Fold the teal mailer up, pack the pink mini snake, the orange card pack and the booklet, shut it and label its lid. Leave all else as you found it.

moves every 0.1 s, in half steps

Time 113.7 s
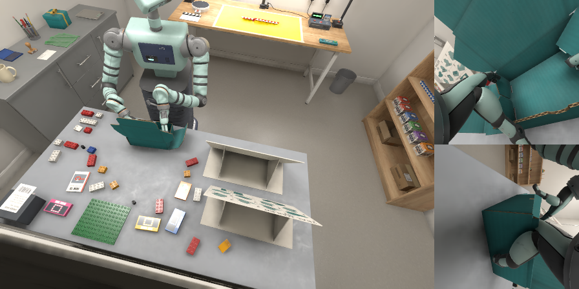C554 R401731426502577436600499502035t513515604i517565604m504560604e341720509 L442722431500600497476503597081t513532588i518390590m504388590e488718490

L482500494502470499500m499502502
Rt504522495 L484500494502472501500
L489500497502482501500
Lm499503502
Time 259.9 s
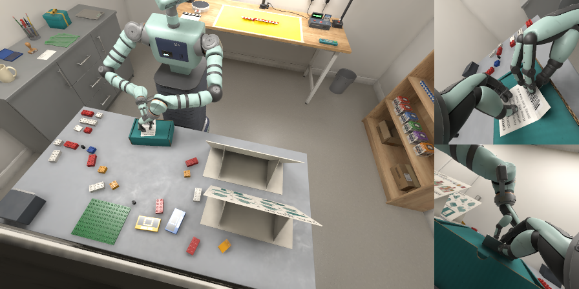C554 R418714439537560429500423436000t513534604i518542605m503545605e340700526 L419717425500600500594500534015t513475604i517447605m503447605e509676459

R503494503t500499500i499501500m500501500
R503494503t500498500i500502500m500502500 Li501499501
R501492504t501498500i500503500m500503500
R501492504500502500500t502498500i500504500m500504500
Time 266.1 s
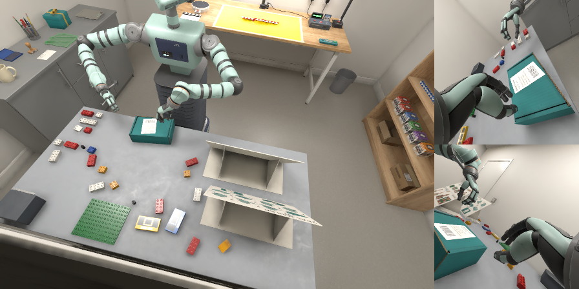C554 R378700445548574452529436429024t513521605i518557605m503558605e316668544 L449697428500600499595500530016t512475604i518446605m503446606e538664463

L591458517
L559474511
L522490507
L504496501
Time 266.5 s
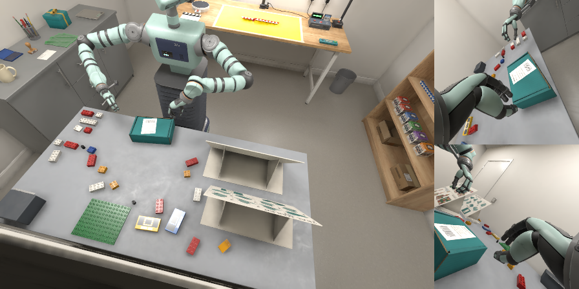C554 R378700445547574452529436429024t513521605i518557605m503558605e316668544 L461691431500600500595500530016t512475604i518446605m503446606e548660469

hold
hold
hold
R502496506
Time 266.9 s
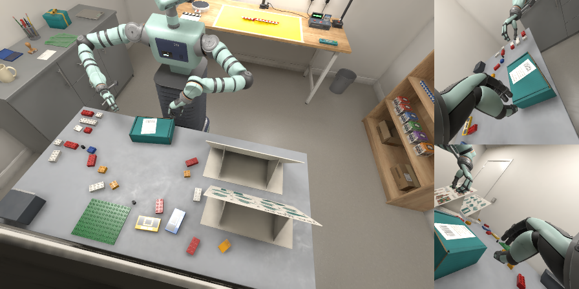C554 R378700445547574452529436429024t513521605i518557605m503558605e316668544 L461691431500600500595500530016t512475604i518446605m503446606e548659469

R502494506 L503498503
hold
L502496501
hold
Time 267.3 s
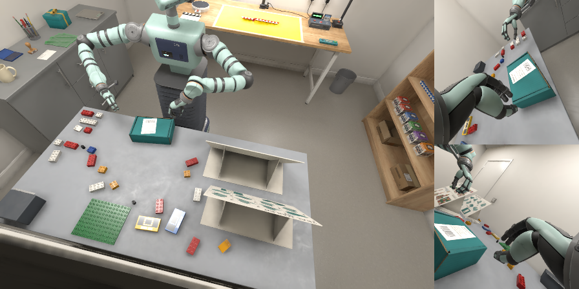C554 R378700445547574452529436429024t513521605i518557605m503558605e316667545 L462691431500600500595500530016t512475604i518446605m503446606e548659469

hold
L501498502
hold
hold
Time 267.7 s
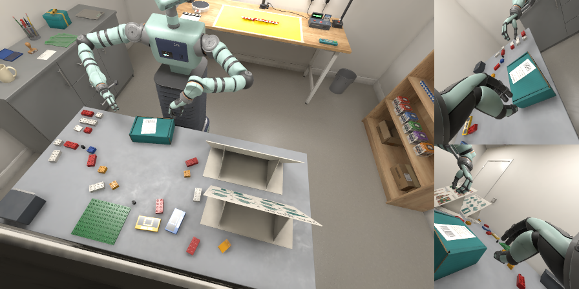C554 R378700445547574452529436429024t513521605i518557605m503558605e316667545 L462691431500600500595500530016t512475604i518446605m503446606e548659469

hold
hold
hold
hold
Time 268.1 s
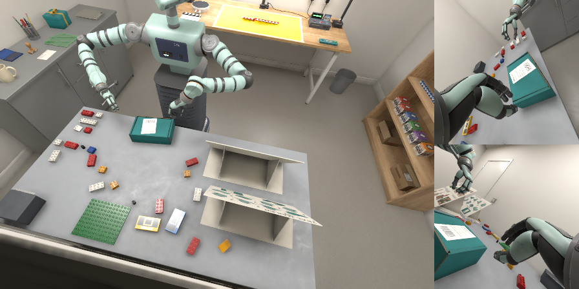C554 R378700445547574452529436429024t513521605i518557605m503558605e316667545 L462691431500600500595500530016t512475604i518446605m503446606e548659469

done
